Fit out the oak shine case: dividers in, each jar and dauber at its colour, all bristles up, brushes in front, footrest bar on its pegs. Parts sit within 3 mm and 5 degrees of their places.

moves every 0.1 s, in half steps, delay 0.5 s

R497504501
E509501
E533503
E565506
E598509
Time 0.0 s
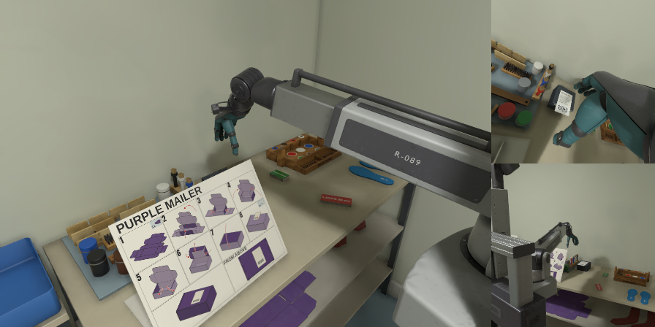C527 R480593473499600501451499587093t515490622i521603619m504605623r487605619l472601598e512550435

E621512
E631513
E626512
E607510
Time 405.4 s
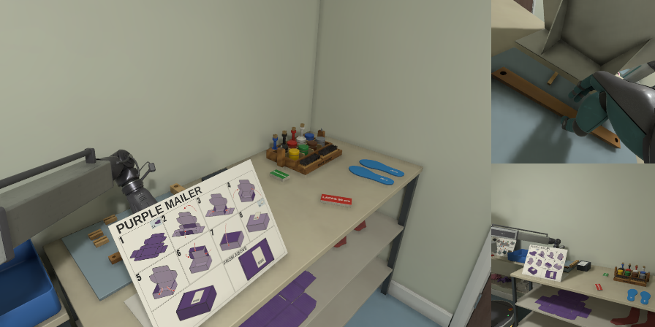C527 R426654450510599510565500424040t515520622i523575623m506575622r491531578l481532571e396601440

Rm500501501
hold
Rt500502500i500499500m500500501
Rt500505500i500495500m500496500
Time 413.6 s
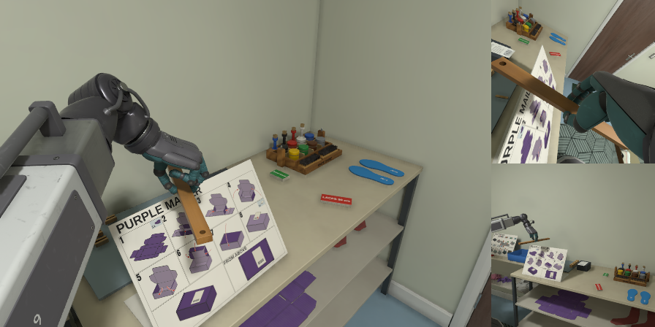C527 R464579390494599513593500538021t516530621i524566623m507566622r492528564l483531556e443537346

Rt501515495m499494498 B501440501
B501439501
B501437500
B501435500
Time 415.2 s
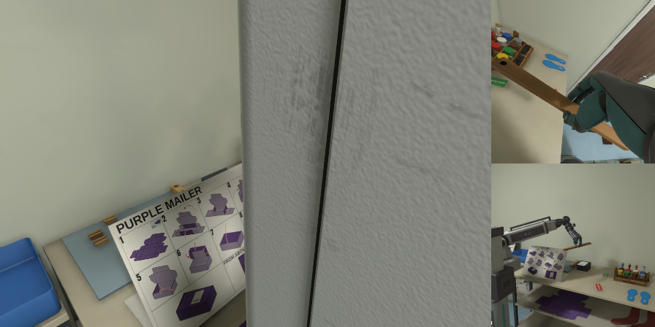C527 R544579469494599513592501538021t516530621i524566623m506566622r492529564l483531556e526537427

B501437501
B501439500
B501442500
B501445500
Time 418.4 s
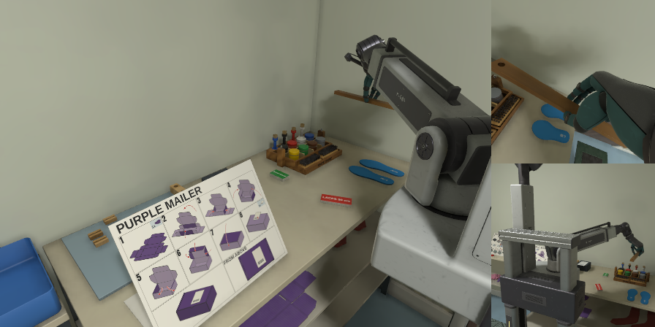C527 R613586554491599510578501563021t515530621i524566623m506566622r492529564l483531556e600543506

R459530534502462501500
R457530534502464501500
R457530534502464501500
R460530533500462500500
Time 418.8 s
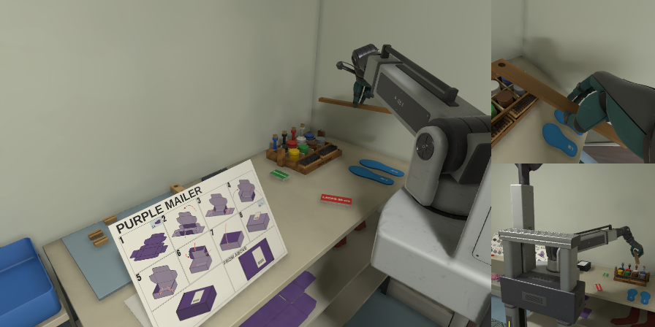C527 R606592561489599508560500580021t515530621i524566623m506566622r492529564l483531556e599547508

R460530533500462500500
R457530534502464501500
R457532534502464501500
R456532535500464500500
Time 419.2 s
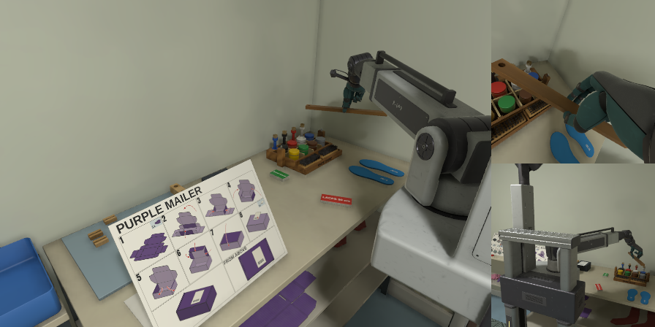C527 R597599568488599505536500593021t515530621i524566623m506566622r492529564l483531556e598553514

R452536540500462500500
R443542545501462503500
R443544545501464503500
R449544541500464500500
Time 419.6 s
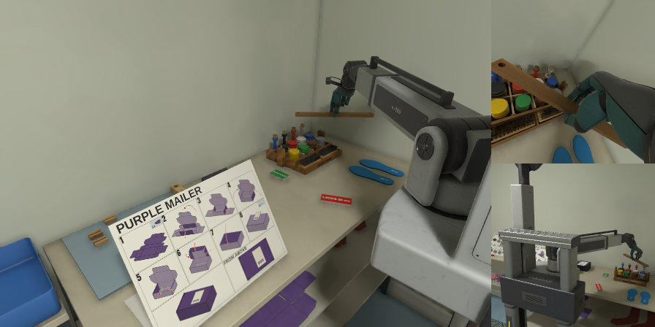C527 R586606576487599502505499600021t515530621i524566623m506566622r492529564l483531556e597560524

R453540536500462500500
R460538533500464500500
R466534527502464501500
R471530520502466501500
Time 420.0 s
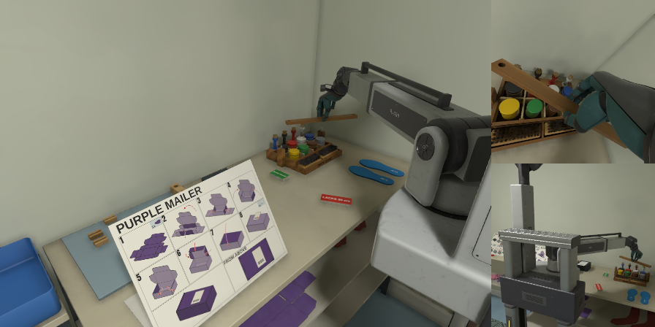C527 R577614584487599499480499598021t515530621i524566623m506566622r492529564l483531556e595565533

R480524515499470502500
R487518510499476502500
R490518507500486500500
R494520504
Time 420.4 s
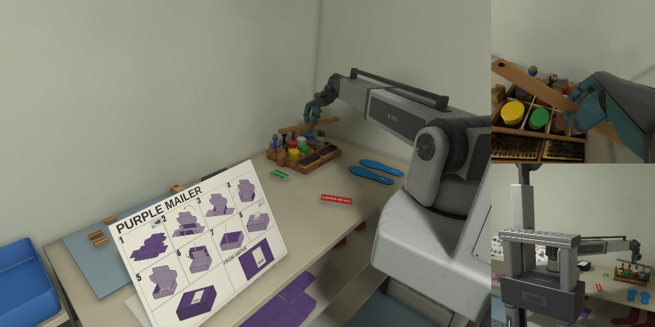C527 R567623592489599495454499589021t515530621i524566623m506566622r492529564l483531556e591573547

R497514503
R497504501
hold
hold
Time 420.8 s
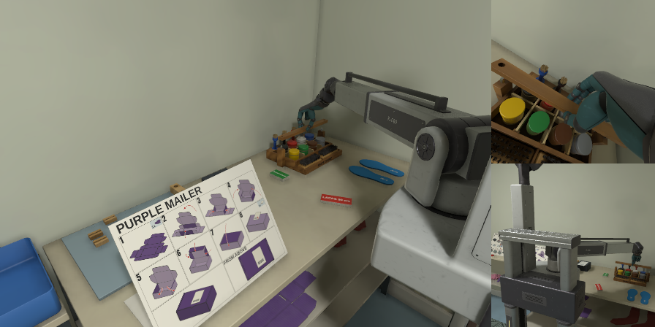C527 R562629595490599493434499575021t515530621i524566623m506566622r492529564l483531556e591578556

hold
hold
R498496499
hold
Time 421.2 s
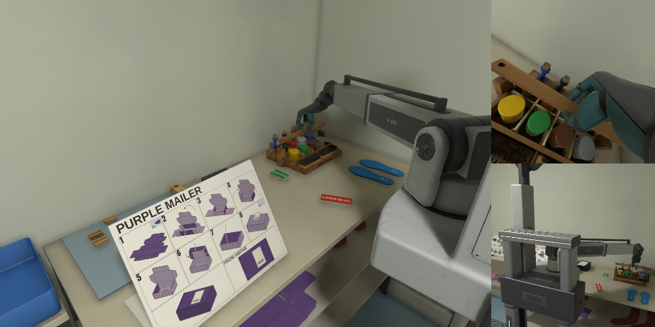C527 R562632596490599493433499574021t515530621i524566623m506566622r492529564l483531556e591581557

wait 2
R500504500
R501508498497500501500
R501510498
R500508500498500499500
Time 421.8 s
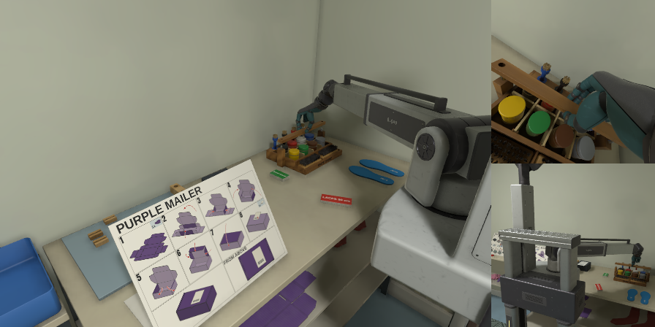C527 R562631596490599493433499574021t515530621i524566623m506566622r492529564l483531556e590580557

R498504499
Rt502514495i498490498m500494498
hold
hold
R499506502
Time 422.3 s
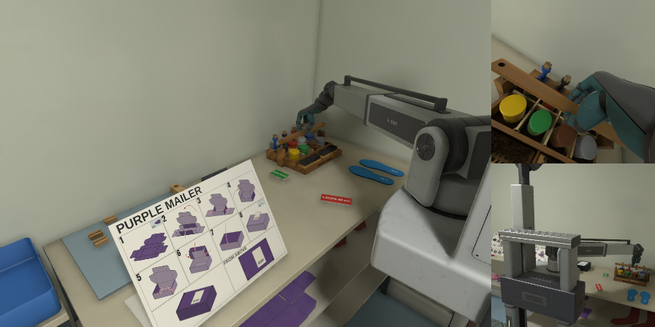C527 R562633595490599492433499574021t515530621i524566623m506566622r492529564l483531556e591582557

R499512502
R500512500
R500510500
R500510500
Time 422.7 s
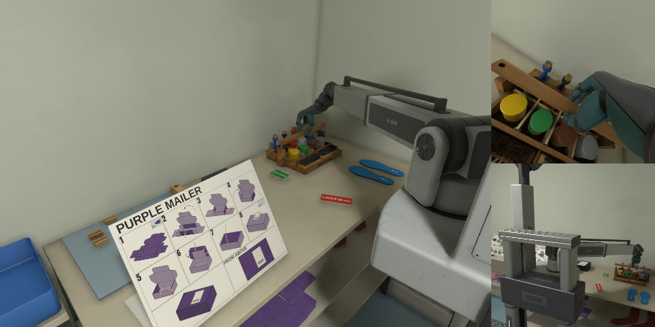C527 R562633595490599491433500574021t515530621i523566623m506566622r492529564l483531556e591582557

R498510499
hold
R499502502
hold
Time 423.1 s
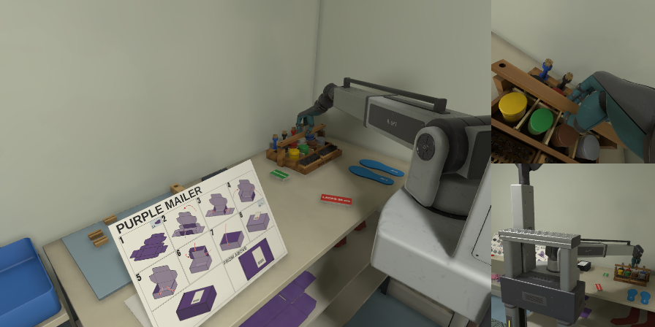C527 R562635595490599491433500574021t515530621i523566623m506566622r492529564l483531556e591584557

hold
R498504499
R498508499
R500510500
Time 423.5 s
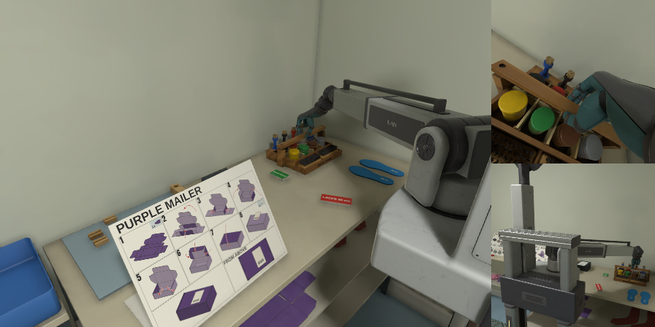C527 R562637595490599491433500574021t515530621i523566623m506566622r492529564l483531556e591586557

R500510500
hold
hold
R497504501t501511497i500493499m500496499
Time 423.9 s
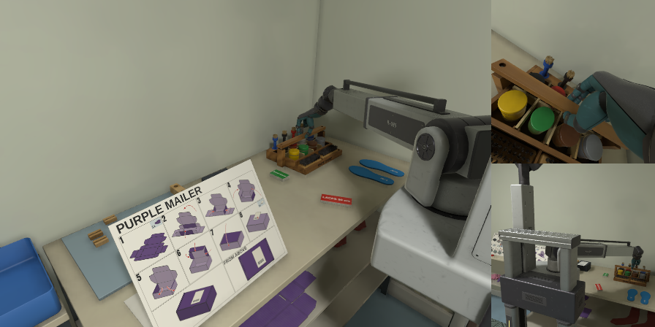C527 R562638595490599491433500574021t515530621i523566623m506566622r492529564l483531556e591586557

Rt500504499i500498500m500499500r500500499
Rt500499500i500501500m500501500r500500499
Rr499500500
Ri500501500m500501500r499500500
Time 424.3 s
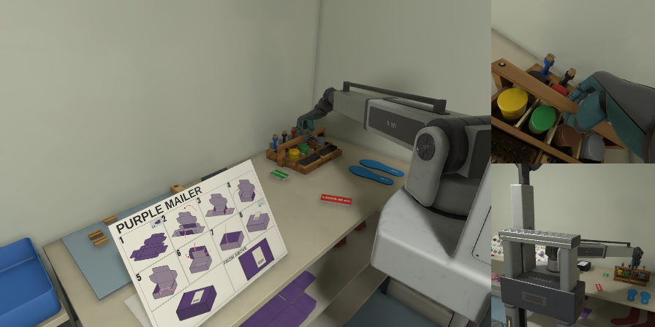C527 R562640595490599491433500574021t515529621i523566623m506566622r492529564l483531556e591587557

Rt500499500i500501500m500501500r500500499
Rt500498500i500503500m500503500r500500499
Rt500496500i500504500m500504500
Rm500503500
Rt500497500i500503500m500502500r500501505l500499505
Rl500500508
Ri501501500m500501500r499502511
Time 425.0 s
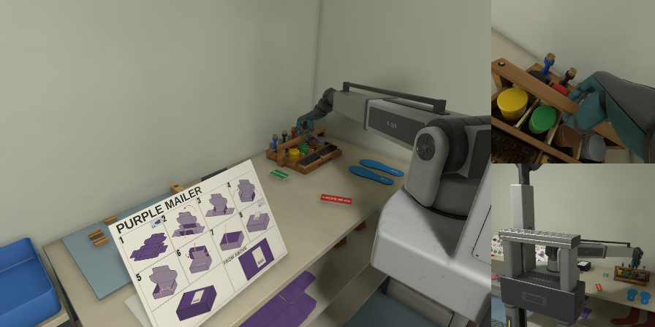C527 R562640595490599491433500574025t515527621i523568623m506568622r492529564l483531556e591588557

R500498500l500502509
R500488500r499502507
R500476500l500502506
R501460494l500501502
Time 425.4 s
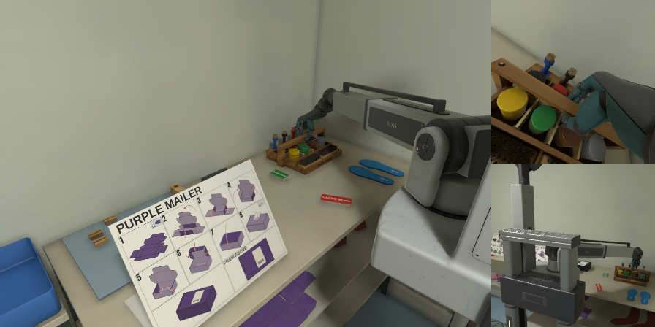C527 R562640595490599491433500574033t515524621i523572623m507572622r492529565l483530557e591588557

R502446486l500501502
R504434471
R509428454
R514438434
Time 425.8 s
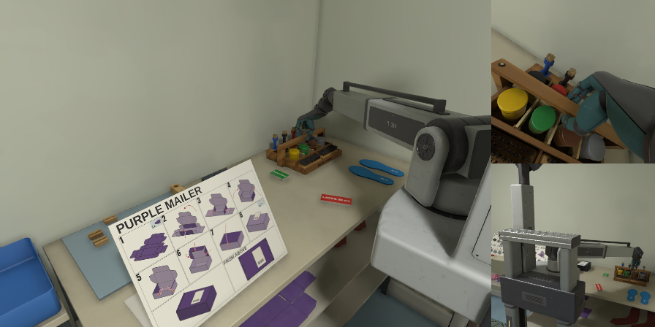C527 R562639595490599491433500574035t515523621i524573623m507572622r491531576l483531567e591587557

R517450422l500500501
R519464417
R518476414497500501500
R515490426
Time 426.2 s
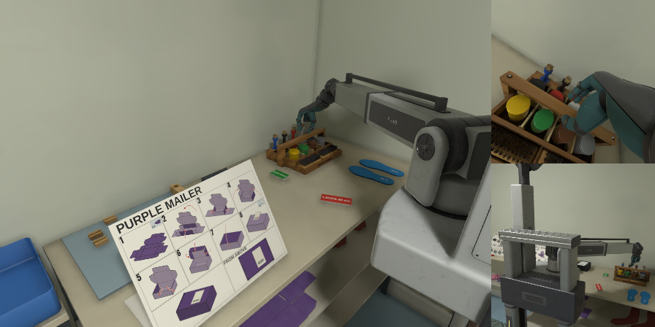C527 R563625590490599491433500574035t515523621i524573623m507573622r491532578l482532570e592573550

R512502442
R507514464
R503518484
R500512496
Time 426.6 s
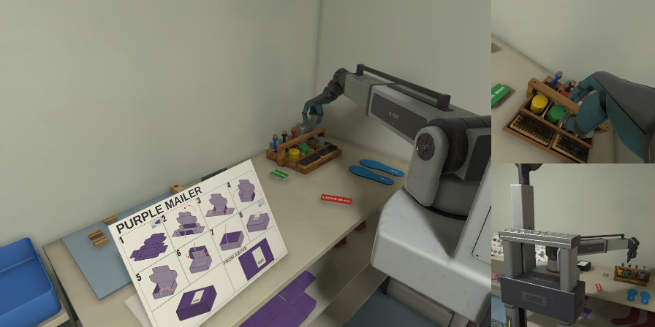C527 R567615573490599492433500574035t515523621i524573623m507573622r491532578l482532570e596566532

hold
hold
hold
hold
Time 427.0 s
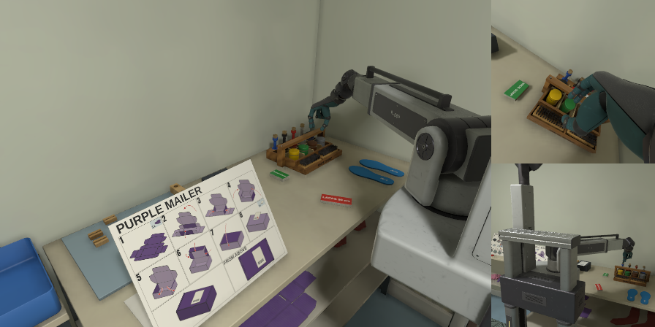C527 R569616562490599491433500574035t515523621i524573623m507573622r491532578l482532570e598567524

hold
hold
hold
hold
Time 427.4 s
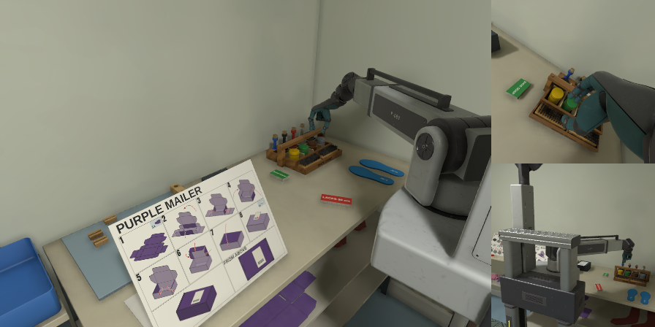C527 R570617561490599491433500574035t515523621i524573623m507573622r491532578l482532570e598568523

hold
hold
hold
hold
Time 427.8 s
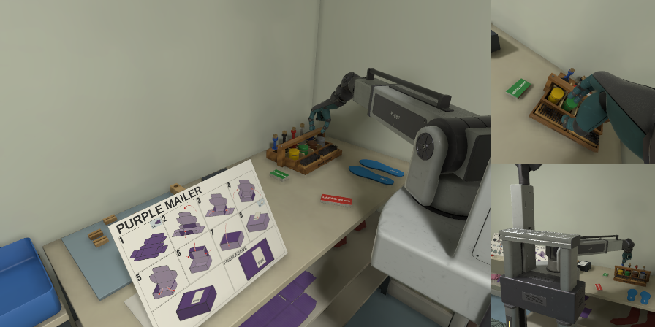C527 R570617561490599491433500574035t515523621i524573623m507573622r491532578l482532570e598568523

hold
hold
hold
hold
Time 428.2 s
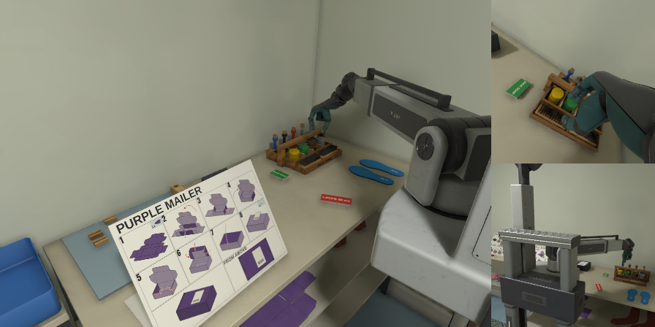C527 R570617561490599491433500574035t515523621i524573623m507573622r491532578l482532570e598568523

done
